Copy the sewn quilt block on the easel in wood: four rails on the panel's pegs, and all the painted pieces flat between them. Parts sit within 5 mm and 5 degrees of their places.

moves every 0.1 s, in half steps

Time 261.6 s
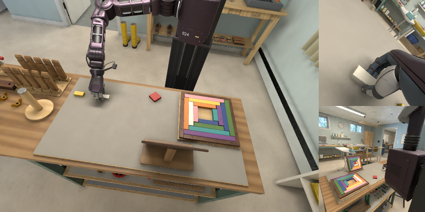C555 R442662373500600500498500400019t513522604i520554605m505554605r491534554l482533549e443591457

R503484501t502518495r500500498l501501498
R503468501r500500498l501500498
R509452500r500500498
R513444499r500500498l500500498
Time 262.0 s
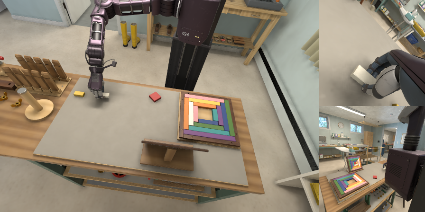C555 R443657373500600500498500400019t513523604i520554605m505554605r492534552l483533547e442590459

R511460500
Ri499491498r500500498l500500498
hold
Rr500501498l500501498
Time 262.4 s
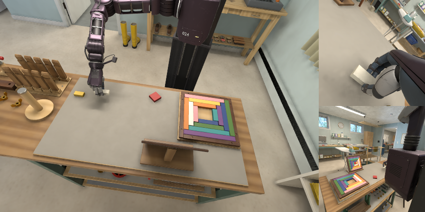C555 R444652373500600500498500400019t513523604i520554606m505554605r492534549l482533545e442588460

hold
R519496498501502502500
R550490493503506501500
R585486488504508500500r500501499l500501499
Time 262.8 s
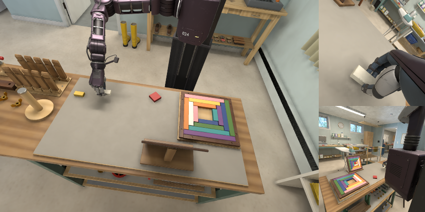C555 R447652372500600501497501400019t513523604i520554606m505554605r492535548l482534543e442588459

R613484482506508499500e505494463
R630488481506508499500e510492443
R637490478506508499500e516502429
R638494480505506498500e522506422
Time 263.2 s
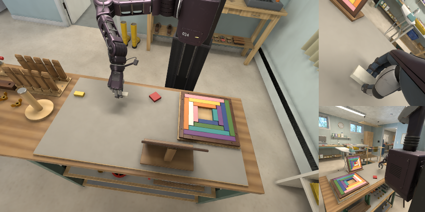C555 R471649369500600505491505400019t513523604i520554606m505554605r492536547l482535543e444588449

R638496480505504498500
R636500481
R636500481502502499500
R639502482i498490497e561514400
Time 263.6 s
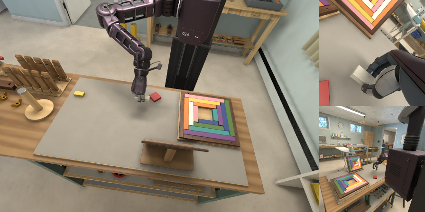C555 R498649365501600507489507401019t513523604i520554606m505554605r492536547l482535543e451590431

R637502482e570498398
R639500483500498500500e586472393
R638500484e598452397
R638502484498498501500
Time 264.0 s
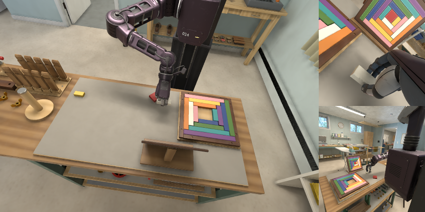C555 R525649361501600507490508401019t513523604i520554606m505554605r492536547l482535543e468586410

R636504485496498502500
R637506487496498500500
R635506488494498501500
R631508489494498501500
